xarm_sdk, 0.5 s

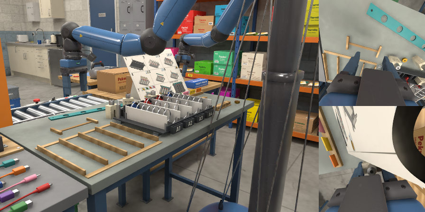R 597 -365 954, 1 22 -98, 100 -4 1, 49. L 531 451 991, -1 0 -100, 11 -99 0, 68. Base. Camera -389 1047 1219, 61 -75 -27, -77 -64 1
right.set_servo_cartesian([597.4, -364.8, 954.0, 179.7, -12.7, 88.0])
right.set_gripper_position(447)
left.set_servo_cartesian([530.6, 451.1, 991.4, 180.0, 0.5, 6.6])
left.set_gripper_position(617)
base.move(0.0, 0.0, 0.0)

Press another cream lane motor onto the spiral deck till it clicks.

right.set_servo_cartesian([543.4, -347.5, 1033.0, 174.2, -12.3, 81.5])
right.set_gripper_position(357)
left.set_servo_cartesian([530.2, 451.3, 991.6, 180.0, 0.5, 6.6])
base.move(-0.2, -0.1, 0.0)
